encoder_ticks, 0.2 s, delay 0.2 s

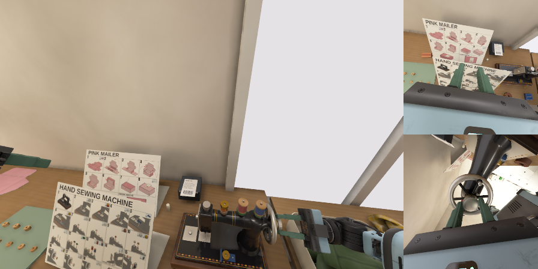R joints 52 70 -76 94 -1 62 20, 385 -257 995, 11 99 0, -80 9 -59, 35. L joints 55 109 -22 128 -77 59 19, 374 413 1255, 67 -15 -73, -23 -97 0, 30. Torso joints 509. Base. Camera 116 2 1464, 89 2 -45, 2 -100 0
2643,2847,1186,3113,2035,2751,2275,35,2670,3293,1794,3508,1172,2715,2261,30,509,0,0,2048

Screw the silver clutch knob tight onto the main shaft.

2653,2847,1172,3112,2038,2749,2379,50,2671,3293,1794,3508,1172,2715,2261,30,509,0,0,2048
